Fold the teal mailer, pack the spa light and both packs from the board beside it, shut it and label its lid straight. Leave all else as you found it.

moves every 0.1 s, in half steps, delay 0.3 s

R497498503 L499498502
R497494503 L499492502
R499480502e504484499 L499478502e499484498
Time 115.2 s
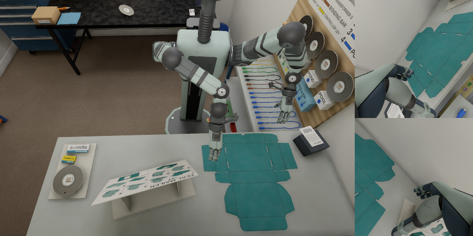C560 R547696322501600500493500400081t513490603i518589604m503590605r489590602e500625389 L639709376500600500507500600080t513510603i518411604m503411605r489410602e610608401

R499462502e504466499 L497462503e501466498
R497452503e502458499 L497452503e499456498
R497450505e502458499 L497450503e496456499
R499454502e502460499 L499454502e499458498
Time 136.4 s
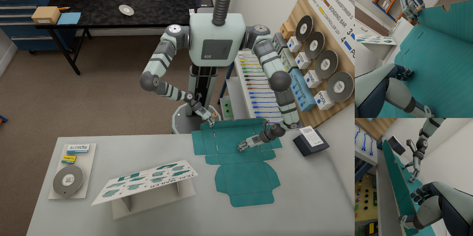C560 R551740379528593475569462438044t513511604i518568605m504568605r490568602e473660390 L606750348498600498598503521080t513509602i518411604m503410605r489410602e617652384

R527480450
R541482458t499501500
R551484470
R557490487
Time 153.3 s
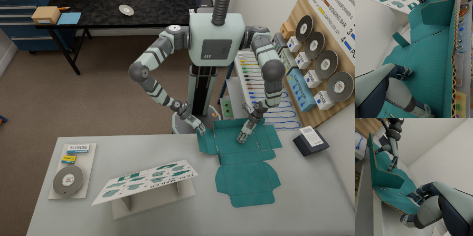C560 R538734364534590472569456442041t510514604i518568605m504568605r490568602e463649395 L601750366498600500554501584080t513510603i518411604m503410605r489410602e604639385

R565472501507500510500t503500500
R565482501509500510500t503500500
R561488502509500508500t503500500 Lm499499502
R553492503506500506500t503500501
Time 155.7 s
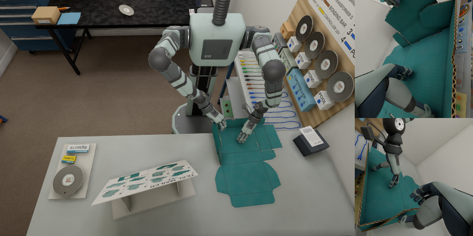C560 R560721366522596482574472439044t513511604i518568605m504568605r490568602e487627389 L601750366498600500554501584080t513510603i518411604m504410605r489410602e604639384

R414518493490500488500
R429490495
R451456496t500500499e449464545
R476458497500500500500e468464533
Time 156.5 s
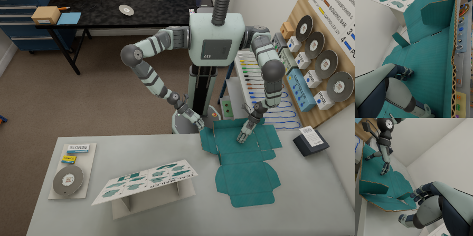C560 R532719364532591474570459441043t513512604i518568605m504568605r490568602e457633401 L601750366498600500554501584080t513510603i518411604m503410604r489410602e604639384

hold
Lm500500502
R503500497
hold
R501500498
hold
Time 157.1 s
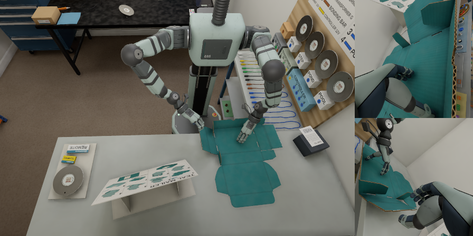C560 R532719364531591474570459441044t513512604i518568605m504568605r490568602e458633401 L601750366498600500554501584080t513510603i518411604m503410605r489410602e604639384

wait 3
Lm499500502
Rt500499500i500501500r500501500 L502520506t500497501i500503501r500501500
R520502498503502503500t500495500i500504500m500504500r500504500 L502490506t500491501i500507501m500504500r500504500
R547504498507504508500t500492500i500508500m500507500r500507500 L502450506t500487501i500510501m500508500r500508500
R573502500512504513500t500489500i500510500m500510500r500510500 L502420501t500486501i500511500m501511499r500510500
R592502505516506518500t500488500i500511499m500511500r500511500 L506414505t500488501i500510500m500510500r500511500
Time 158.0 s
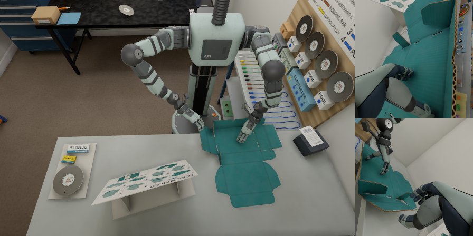C560 R533719364531591474570460441044t513511604i518568605m504568605r490569602e458632401 L601750366498600501554500584080t513509603i518412605m503409606r489410602e604639384

R604502506517508520500t500488500i500510500m500512500r500510500 L530436495496494507500t500494500i500510500m500510500r500511500e521458514
R611504501517508520500t500489499i500510499m500512500r500511500 L563464474486484517500t500495500i500505500m500510500r500511500
R612506497519508521500t500492499r500507500 L594482452477478528500t500496500i500505500m500505500r500505500
R608506496519508519500t500496499i500504499r500506500e630492500 L617488439473472534500m500505500r500505500
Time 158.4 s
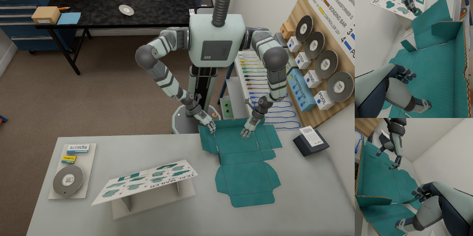C560 R549720363520596483571474435068t513499604i518579605m504579605r490580602e475626394 L602734366499600504554497584057t513494605i518426605m503422605r490422602e601624389

R590504500515508516500e597504504 L615492446472472532500t500496500m500501500r500502500
R568504504512506513500 L596492458475476527500t500501500r500501500
R537502505507504508500 L557492474482484516500t500501500m500501500r500501500
R509500503 L519494492t500490498i500507499m500504499
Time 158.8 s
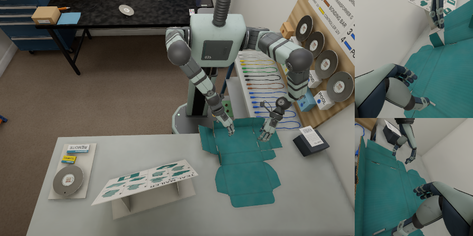C560 R573722363506600495570493429081t513490603i518588604m504589605r489590602e506620391 L623730354479597485536521591046t513490605i518432605m503430606r490431602e625627390

Lt500499500i500501500m500502500
L494500502i500499500
hold
hold
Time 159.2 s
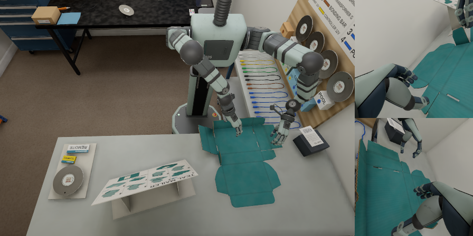C560 R580722363500600500568500427081t513490603i518589604m504589605r489591602e517621392 L634729349471592473525534591044t513488605i518433605m503431605r490432602e641635393

hold
R498498507 L499500504
Lt500501500
hold
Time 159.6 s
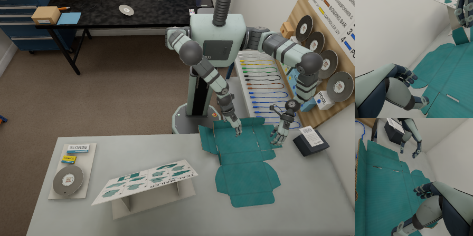C560 R580722363500600500568500427081t513490603i518589604m504589605r489591602e518621392 L633729349472592473525534591043t513488605i518432605m503432605r490432602e641635393

hold
hold
hold
hold
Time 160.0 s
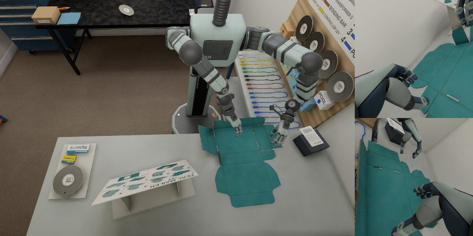C560 R580722364500600500568500427081t513490603i518589604m504589605r489591602e517621392 L633729349472592473525534591044t513489605i518432605m503432605r490432602e642635393

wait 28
R499538502 L526506469500484508500
R501578502 L556514437500470515500
R502598501500498500500 L568522423501466516500
R502596501 L566530428501466516500
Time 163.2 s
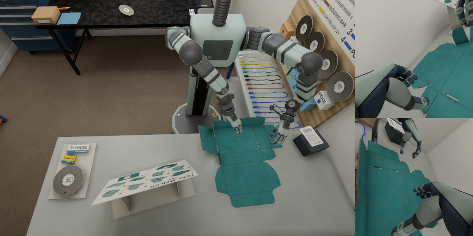C560 R580722364500600500568500427081t513490603i518589604m504589605r489591602e518621392 L633729349472592473525534591044t513489605i518432605m503432605r490432602e642635393

R499578504e501578483 L543538455501476510500
R497554505e485564486 L516544485
R495530504496500499500e491542492 L502550499
R495510504489500499500 L499548502
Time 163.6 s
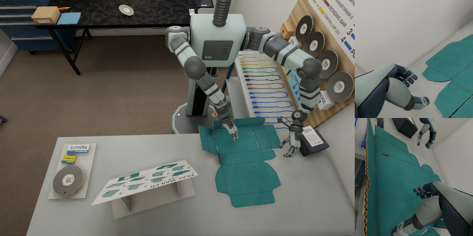C560 R581744363500600500569500428081t513490603i518589604m504589605r489591602e522636388 L648736332467589467496534594044t513489605i518432605m503432605r490432602e647643394

R496504507483500499500 L499530504
R498502507479500498500e498516499
R498504507479500498500e493526496 L498498501
R495504506480500498500
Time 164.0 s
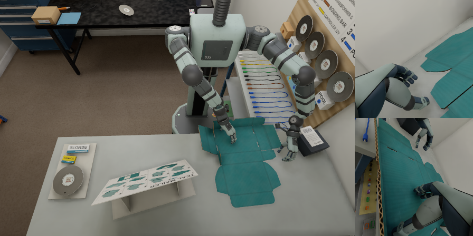C560 R580749364501600495569496428081t513489603i518589604m504590605r489591602e521645386 L649746331468589466494534594044t513489605i518432605m503432605r490432602e648655395

hold
R495506504496498499500t501502501
R497508503t501503501
R497508503498500499500
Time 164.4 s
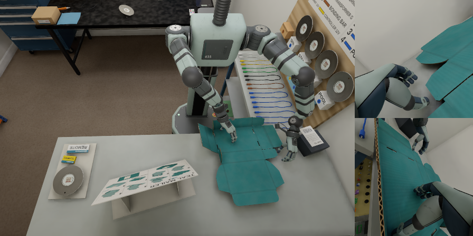C560 R581749364502598481569485429081t512488603i518589604m504590605r489591602e520648386 L649747331468589466494534594044t513489605i518432605m503432605r490432602e648656395

hold
hold
Rt502504501
Rm499500501
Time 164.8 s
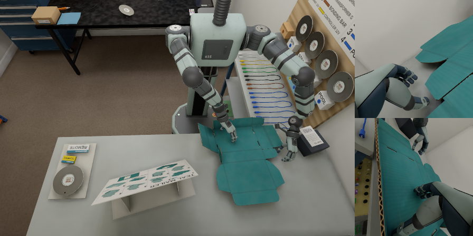C560 R581749364502598480569484429081t512488603i518589604m504590605r489591602e521648386 L649747331468589466494534594044t513489605i518432605m503432605r490432602e648656395

Rt502505501
L496496499
Rt503505501
Rt503506501m500499500
hold
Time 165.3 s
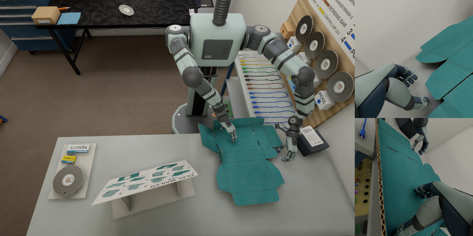C560 R581749364501598480569485429081t512489603i518589604m503590605r489591602e521648386 L649747331468589466494534594044t513489605i518432605m503432605r490432602e648656395

R498508499t503506501m500498500
hold
Rm500496501
Rt503505501
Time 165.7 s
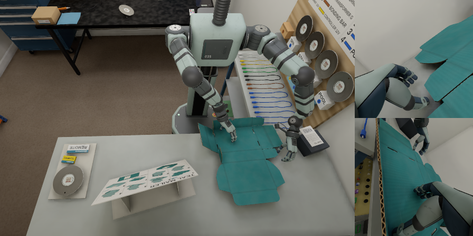C560 R580749365501598480569485429081t512490603i518589604m503592605r489591602e521648386 L649746331468589466494534594044t513489605i518432605m503432605r490432602e647656395

Rt503504501
Rm500496501
hold
hold
hold
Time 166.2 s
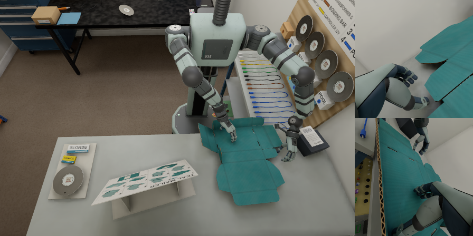C560 R580749364501598480569485429081t512489602i518589604m503591605r489591602e521648386 L649746331468589466494534594044t513489605i518432605m503432605r490432602e647656395

hold
hold
Rm500496500
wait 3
Rm499498500
hold
Rm499499500
Rm500499501
hold
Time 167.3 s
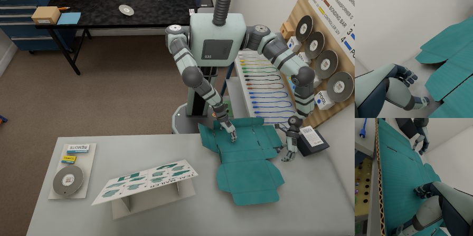C560 R580749364501598480569485429081t513488602i518589604m503588605r489591602e521648386 L649746331468589466494534594044t513489605i518432605m503432605r490432602e647656395

Rm500500501
L489500499
L481500500
L477498499
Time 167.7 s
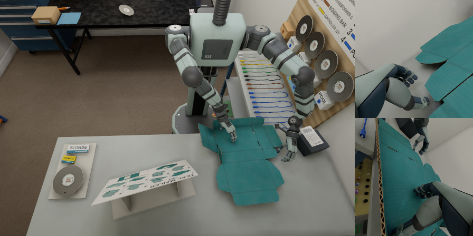C560 R580749364501598480569485429081t513489602i518589604m503588605r489591602e521648386 L649746331468589466494534594044t513489605i518432605m503432605r490432602e647656395

Rm500501500 L479498498
R498510501504500499500t502505501 L485498498
R498510499510500499500 L489498499
R498510499514500498500m501501500 L481488500501506496500
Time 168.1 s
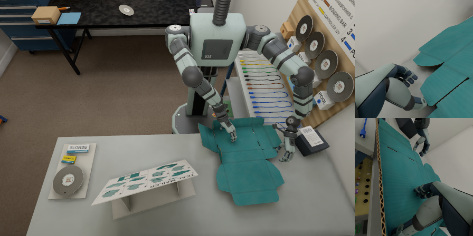C560 R580749364501598480569485429081t513489602i518589604m503588606r489591602e521648386 L646746331468589466494534594044t512489605i518432605m503432605r490432602e646655394

R499512498516500499500m501501500 L468476497501514491500t505501500
R499512498519500500500m501501500 L456464495503516491500t506501500
R498512499519500500500 L451460496505516490500
R498512499516500499500 L446464496503516491500t507501500
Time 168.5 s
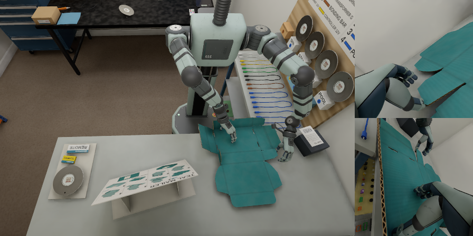C560 R580749364500599489569492428081t512489602i518589604m503589605r489591602e519647386 L643745330469589468498534594044t509489604i518432605m503432605r490432602e645653393

R496514501517500501500t500500501 L444470494503516491500t505500500
Rt499497500m500502501 L444480494503516491500
L441490493501514489500t501500500
Rt499498500m500502502 L439502493501514489500
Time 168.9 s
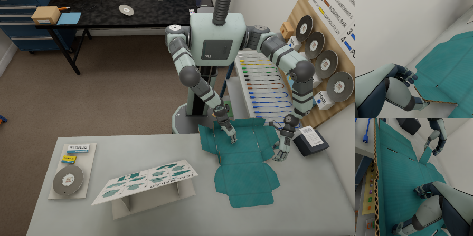C560 R581749363501600500569499428081t514493603i518589604m504589604r489591602e518647385 L634738330472592473511531594045t514489604i518432605m503432605r490432602e638644390

L439510493501516491500t500499500
Rt499499500 L444522494501516491500t499499500
L450532494501514489500
R497516503m500503502 L461536497500514492500t499499500
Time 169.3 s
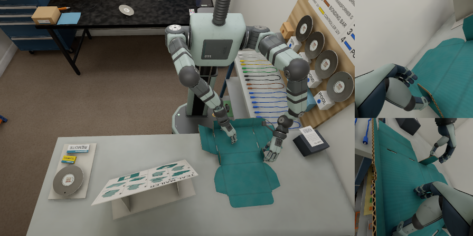C560 R581749363502600502569500427081t513490603i518589604m503589604r489591602e518647385 L620736328477595477526528592045t515490604i518432605m503432605r490432602e629639387

L474534497498512494500
L485524498499506496500t499499500
hold
Rm500504501 L500500500
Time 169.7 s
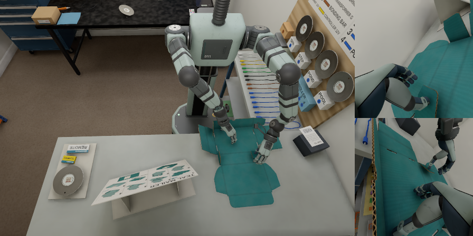C560 R581749363502600502569500427081t513489603i518589604m504589605r489591602e517647385 L610743328481596480538526589044t514489604i518432605m503432605r490432602e622643385

hold
Rm500505501
Lt499500501
L502502499
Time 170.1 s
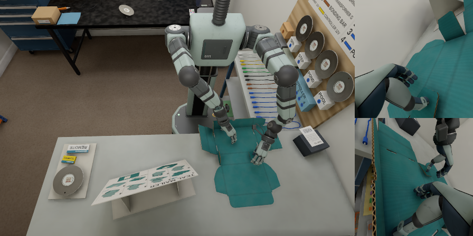C560 R581749363502600501569500427081t513489603i518589604m503588605r489591602e517647385 L609745328482596480540526588044t513489604i518432605m503432605r490432602e621646384

Rm500505501 L504504499
hold
Rm500506500
L501500498t500500499
hold
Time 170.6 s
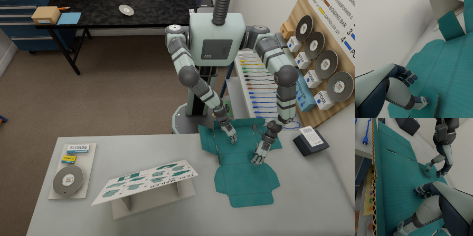C560 R581749363502600501569500427081t513489603i518589604m503589606r489591602e517647385 L609745328482596480540526588044t513488605i518432605m503432605r490432602e621646385

L506494498500498500500t500501499
L519478500501494504500
R497514503m500506500 L534464502500488508500
R497504503 L547462504501484510500
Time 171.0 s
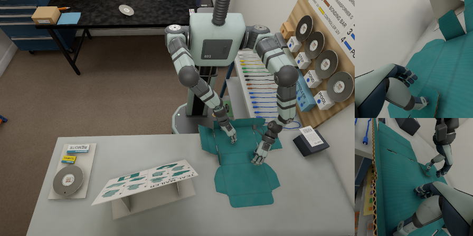C560 R581749363502600501569500427081t513489603i518589604m503589605r489591602e517647385 L609745328482596480539526588044t513488604i518432605m503432605r490432602e621646385

R501490502508496506500 L556462506500482513500
R508476498506488505500 L561460507499482511500
R515468495502476501500m500499500e492484500 L555462508499486509500
R523474493499458498500m500496500e496498499 L543464510498490507500
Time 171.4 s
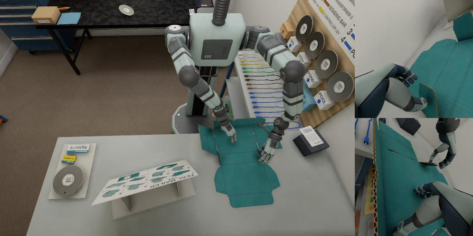C560 R580749364501600503569502428081t513489603i518589604m504593605r489591602e517646385 L618737328478595478529528592044t512489604i518432605m503432605r490432602e625641386

R526486490497448497500m500495500 L526472509501498504500
R524494489498456499500 L511484507504514499500
R520498490499466498500 L500494506504532493500
R517500493499472498500 L494496508507548488500
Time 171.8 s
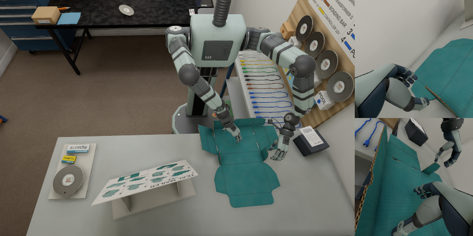C560 R585744362499600503584502446081t513489603i518589604m504592605r489591602e517643385 L629730329474593475518530594045t512489604i518432605m503432605r490432602e633635390

R513500496498474499500 L491496511508562485500
R513500496498476499500 L488496516509576483500
R511500496498478499500 L487496519509580481500
R510500497499482498500 L486498517509578481500e534564508
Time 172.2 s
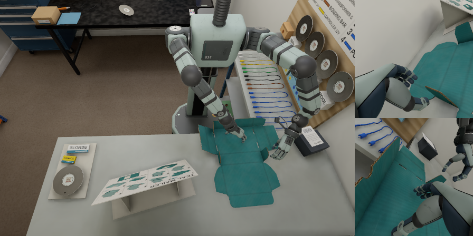C560 R589743359499600502595501468081t513489603i518589604m504590605r489591602e519645386 L629728330474595484540525588045t512489604i518432605m503432605r490432602e635636390

R508500498499484498500 L486498517509572483500e543572516
R506502498500488500500 L492494515507564483500e527578515
R504502499498490501500 L495496516505554484500e511568509
R501502502 L496496514503536491500
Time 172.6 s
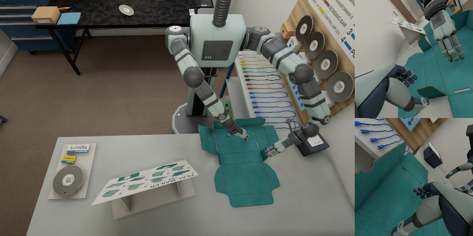C560 R592744358500600501599500485081t513489603i518589604m504590605r489591602e522648386 L627728334486599505588510546045t512489604i518432605m503432605r490432602e639647390

R499506502499496498500 L495496512503522495500
R499518502
R499526502
R499530502 L495500506
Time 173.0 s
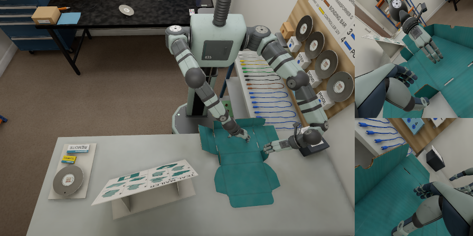C560 R593744357500600500600500492081t513489603i518589604m504590605r489591602e524649387 L627728336498599512599501513045t512489604i518432605m503432605r490432602e643660392

R499528502
R495520504 L495500506
hold
Rm499501501
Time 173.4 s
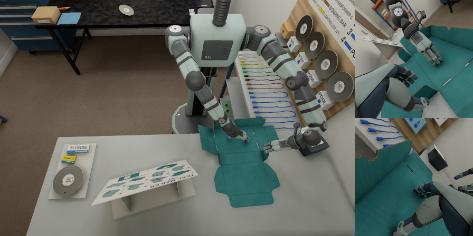C560 R594749357501600500600499493081t513489603i518589604m504589605r489591602e525654387 L627728336499599512599500510045t512489604i518432605m503432605r490432602e642660392

hold
hold
Rm498502502
L497498503
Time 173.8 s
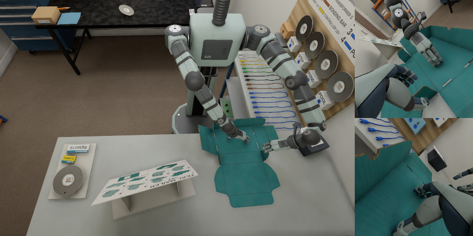C560 R594750357503600499600497493081t513489603i518589604m504589604r489591602e524656387 L626728336499599512599500510045t512489604i518432605m503432605r490432602e642661392

Rt500501500 L495498506
Rm498503502
hold
hold
hold
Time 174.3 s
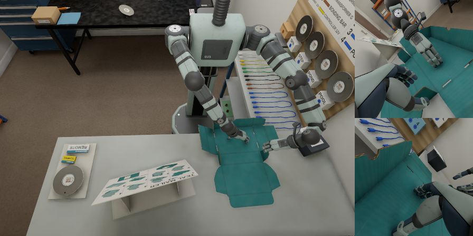C560 R594749357503600499600497493081t513489603i518589604m504589605r489591602e524656387 L626728337499599512599500510045t512489604i518432605m503432605r490432602e642660392

hold
Rm497503500
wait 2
R497518503
Rt501501500
Rt501502500m497504501
hold
Rt501503501
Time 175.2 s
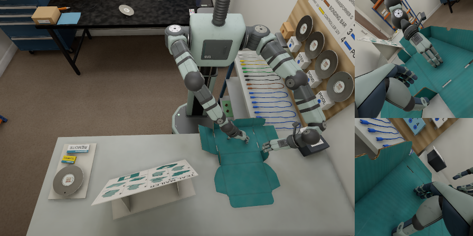C560 R594749357504600499600496493081t513489603i518589604m504589605r489591602e524656387 L626728337499599512599500510045t512489604i518432605m503432605r490432602e642660392

Rt501504501 L500500500
Rt501505501
Rt501506501
Rt501504501
Rm497503500
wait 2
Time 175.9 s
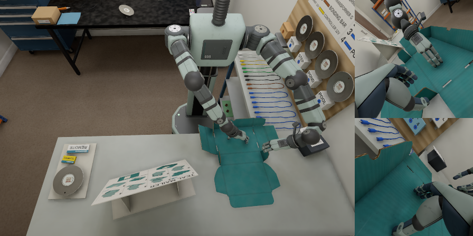C560 R594749357503600499600497493081t513491603i518589604m504590606r489591602e524656387 L626728337499599512599500510045t512489604i518432605m503432605r490432602e642660392

Rm496503500
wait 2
L495514497500504500500t500496500i500504500m500504500r500504500
L491526492500506500500t500495500i500505500m500505500r500505500
L491532492i500505500m500505500r500505500
R497520503 L494532495500502500500t500496500i500505500m500505500r500505500
L498532499t500496500i500505500m500505500r500505500
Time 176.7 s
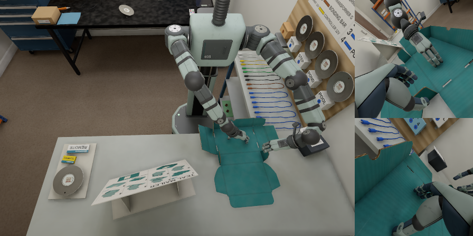C560 R594749357503600499600497493081t513491603i518589604m503590605r489591602e524656387 L626728337499599512599500510045t512489604i518432605m503432605r490432602e642662392

Rm497503501 L500528500i500505500m500505500r500505500
L500524500t500496500i500505500m500505500r500505500
L500518500t500496500i500505500m500505500r500505500
Lt500496500i500505500m500505500r500505500
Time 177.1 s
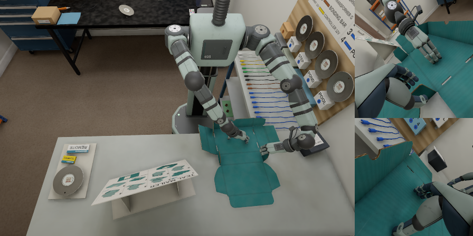C560 R594749357503600499600497493081t513491603i518589604m503590605r489591602e524656387 L624736335499599512600500507032t513484604i518439605m503439605r490439602e640668392

Lt500496500i500505500m500506500r500505500
L500502500t500496500i500505500m500506500r500505500
Lt500496500i500505500m500506500r500505500
Lt500496500i500505500m500506500r500505500
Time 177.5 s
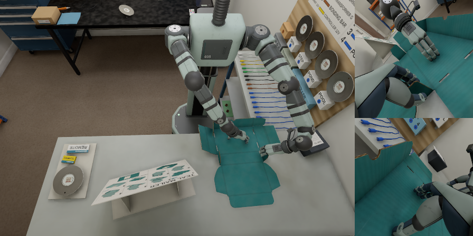C560 R594749357503600499600497493081t513491603i518589604m503590605r489591602e524656387 L624740335499599512600500507022t513479604i518445605m503445606r490445602e639671392

Lt500496500i500506500m500506500r500505500
Lt500496500i500506500m500506500r500505500
Lt500496500i500506499r500505500
Lt500495500r500504500
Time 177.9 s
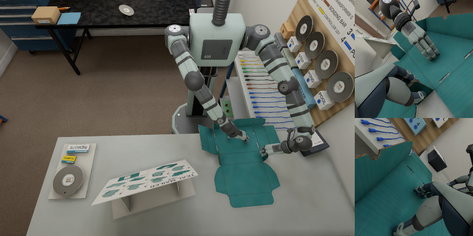C560 R594749357503600499600497493081t513491603i518589604m503590605r489591602e524656387 L624740335499599512600500507011t513475604i518451606m503452606r490451602e639671392

Lt500495500
Lt500496499m500502499r500503500
Lt501490496i499506498m500505498r500505500
L502500501t502483493i499510496m500507497r500504498
